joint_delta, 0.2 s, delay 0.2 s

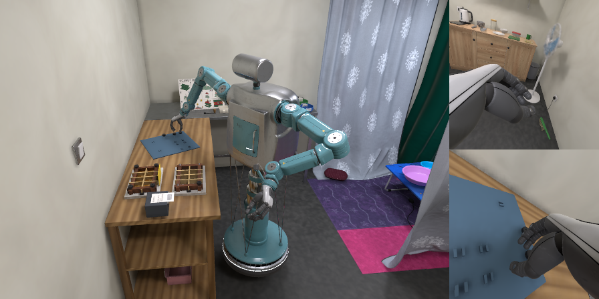R joints 51 111 -116 88 -26 -11 162, 115 -740 85, 0 0 -100, 51 -86 0, 37, tips 15 21 124, 24 72 125, 6 73 125. L joints 82 81 -108 122 0 -62 172, 505 423 222, 78 -26 -57, -31 -95 0, 13, tips 15 -33 124, 21 -61 125, 4 -61 125. Torso joints 369. Base. Camera 1194 1092 1020, -57 -68 -47, -76 65 -1

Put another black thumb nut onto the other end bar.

R776526312315484635446501t500500500i500500500m500500500 L500499499499500499500499t500500500i500500500m500501500 B500500500
